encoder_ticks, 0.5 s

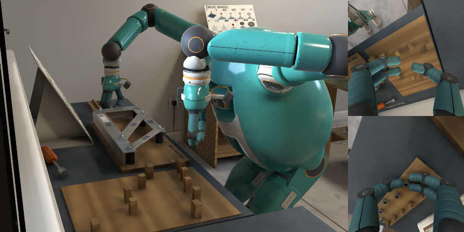R joints 138 97 -122 121 98 -67 5, 434 -342 3, 0 0 -100, 76 64 0, 8, tips 0 -13 129, 12 12 130, -12 12 130. L joints 145 108 -106 112 -72 93 91, 430 403 137, 0 -1 -100, 51 86 -1, 19, tips 0 19 129, 12 -18 131, -12 -17 130. Torso joints 355. Base. Camera 830 1262 504, -36 -88 -30, -93 37 1
3619,3152,664,3421,3158,1286,2106,8,0,-13,129,12,12,130,-12,12,130,3703,3278,841,3324,1224,3102,3081,19,0,19,129,12,-18,131,-12,-17,130,355,0,0,2048

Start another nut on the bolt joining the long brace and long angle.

3617,3152,664,3421,3157,1288,2106,7,0,-14,129,12,7,130,-12,12,130,3703,3278,841,3324,1224,3102,3081,19,0,19,129,12,-18,131,-12,-18,131,355,0,0,2048
